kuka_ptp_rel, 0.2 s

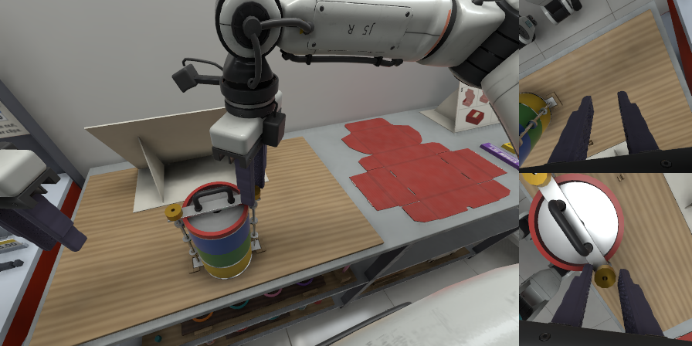R joints 108 34 -90 111 -73 94 -148, 388 -109 235, 0 0 -100, 72 -70 0, 34. L joints 98 49 -81 113 -79 101 -137, 405 202 225, 0 -1 -100, 39 92 0, 34. Torso joints 362. Base. Head -21 45. Camera 146 -29 533, 66 -25 -71, -36 -93 0

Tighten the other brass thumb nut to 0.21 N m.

R: PTP_REL {A1 -0.21, A2 0.36, A3 0.27, A4 0.11, A5 0.02, A6 0.00, A7 -2.63}
L: PTP_REL {A1 0.04, A2 -0.09, A3 0.00, A4 -0.05, A5 0.03, A6 0.04, A7 0.05}
